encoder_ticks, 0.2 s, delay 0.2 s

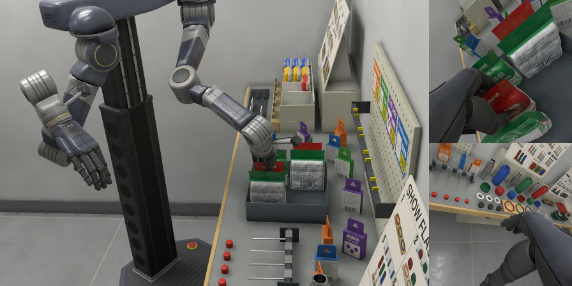R joints 104 37 -41 120 62 -109 -22, 291 -446 1108, 0 -1 -100, 100 0 0, 96, tips 15 -12 123, 21 106 124, 4 106 125, -13 107 122, -28 104 102. L joints -55 61 80 43 -89 -99 131, 470 42 895, 2 -3 -100, 47 -88 4, 19, tips 16 -32 123, 21 -66 125, 4 -66 125, -12 -63 122, -28 -65 109. Torso joints 696. Base. Camera 1200 -979 1708, -60 64 -48, 76 64 -9
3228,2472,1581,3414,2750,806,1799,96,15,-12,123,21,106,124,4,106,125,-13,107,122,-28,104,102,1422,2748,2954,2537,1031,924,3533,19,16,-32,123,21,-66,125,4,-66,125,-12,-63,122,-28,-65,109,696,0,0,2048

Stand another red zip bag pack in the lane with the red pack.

3228,2473,1582,3414,2752,805,1800,96,15,-12,123,21,106,124,4,106,125,-13,107,122,-28,104,102,1387,2784,2954,2622,999,885,3470,2,16,-38,121,20,-61,123,4,-64,124,-12,-62,122,-28,-64,109,696,0,0,2048
